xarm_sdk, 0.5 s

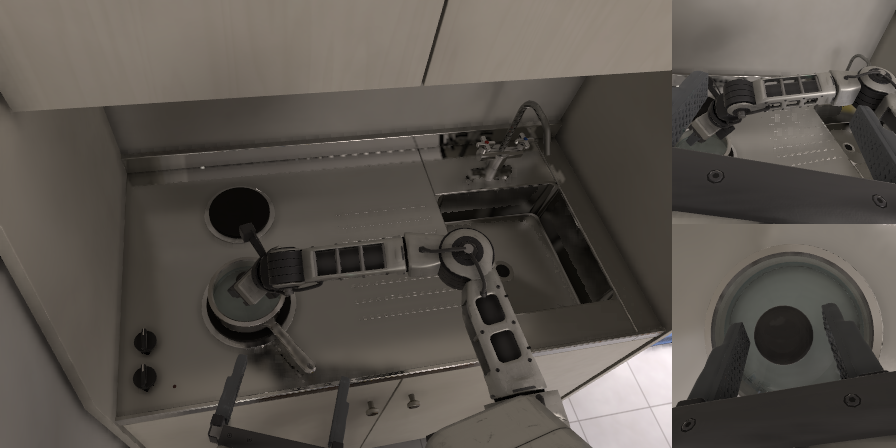R 617 -261 108, 52 -4 -85, -7 -100 0, 57. L 364 -69 445, 40 -91 -9, -92 -40 0, 110. Camera 258 87 1039, 26 -51 -82, -82 -56 9
right.set_servo_cartesian([616.7, -260.9, 108.0, 179.8, -31.3, -4.0])
right.set_gripper_position(442)
left.set_servo_cartesian([364.1, -68.8, 444.9, -178.7, -84.6, -67.8])
left.set_gripper_position(850)

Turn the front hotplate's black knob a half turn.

right.set_servo_cartesian([615.4, -260.4, 117.9, 179.7, -31.3, -4.0])
right.set_gripper_position(479)
left.set_servo_cartesian([364.1, -68.8, 444.9, -178.8, -84.5, -67.8])
